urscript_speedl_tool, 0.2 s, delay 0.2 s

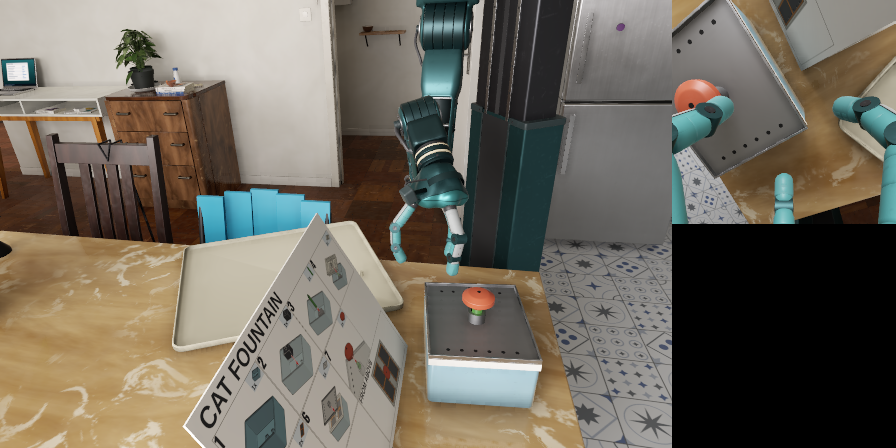R 145 423 685, -5 97 -23, -34 20 92, 94, tips 0 -56 152, 47 27 153, -48 27 153. Base. Camera 592, -3 46 89, 100 6 0

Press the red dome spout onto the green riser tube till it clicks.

speedl(in_tool([0.036, 0.220, 0.041, 0.03, 0.10, 0.09]), a=5)
rq_move(14)
set_thumb([0.000, -0.019, 0.000])
set_index([0.015, 0.009, 0.001])
set_middle([-0.024, 0.014, 0.001])
set_base([0.000, 0.000, 0.00])
